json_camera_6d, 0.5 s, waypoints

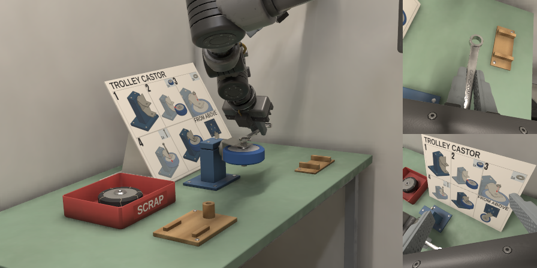R 125 -287 1689, -75 66 9, -11 -27 96, 110. L 147 -11 1562, 36 54 76, 88 8 -47, 12. Base. Camera 472, -4 -97 -22
{"right": {"position": [0.125, -0.287, 1.689], "rotation": [-0.654, -0.705, -0.274, -0.114, -0.267, 0.957], "gripper": 0.110}, "left": {"position": [0.147, -0.011, 1.562], "rotation": [0.312, -0.840, 0.444, 0.878, 0.076, -0.473], "gripper": 0.012}, "base": [0.000, 0.000, 0.000]}

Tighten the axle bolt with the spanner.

{"right": {"position": [0.125, -0.287, 1.689], "rotation": [-0.653, -0.706, -0.275, -0.114, -0.268, 0.957], "gripper": 0.110}, "left": {"position": [0.144, -0.010, 1.555], "rotation": [0.307, -0.840, 0.446, 0.882, 0.075, -0.465], "gripper": 0.000}, "base": [0.000, 0.000, 0.000]}
